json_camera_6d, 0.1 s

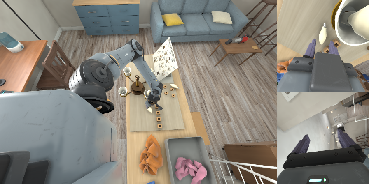R 452 483 29, 98 -11 -14, 16 20 97, 94. L 104 122 930, -2 41 91, 84 -49 24, 46. Base. Head 85 63. Camera 1802, 0 -45 -89
{"right": {"position": [0.452, 0.483, 0.029], "rotation": [0.077, 0.975, -0.210, 0.162, 0.196, 0.967], "gripper": 0.094}, "left": {"position": [0.104, 0.122, 0.930], "rotation": [-0.548, -0.767, 0.334, 0.836, -0.491, 0.244], "gripper": 0.046}, "base": [0.000, 0.000, 0.000], "head": [1.483, 1.108]}

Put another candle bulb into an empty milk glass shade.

{"right": {"position": [0.452, 0.484, 0.029], "rotation": [0.076, 0.975, -0.210, 0.163, 0.196, 0.967], "gripper": 0.094}, "left": {"position": [0.108, 0.129, 0.929], "rotation": [-0.551, -0.757, 0.352, 0.835, -0.492, 0.247], "gripper": 0.046}, "base": [0.000, 0.000, 0.000], "head": [1.481, 1.108]}
